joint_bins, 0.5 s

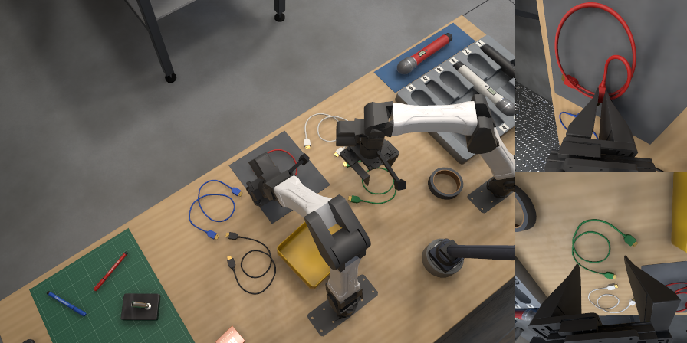R joints 51 38 59 89 91 51, 278 15 904, -4 -9 -100, -1 100 -8, 75. L joints 2 12 120 22 92 90, 465 250 824, 44 2 -90, -90 3 -44, 9. Camera 8 553 2045, 38 -21 -90, -56 -82 -4

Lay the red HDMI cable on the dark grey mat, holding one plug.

128 128 128 128 128 128 255 128 128 128 126 128 128 115
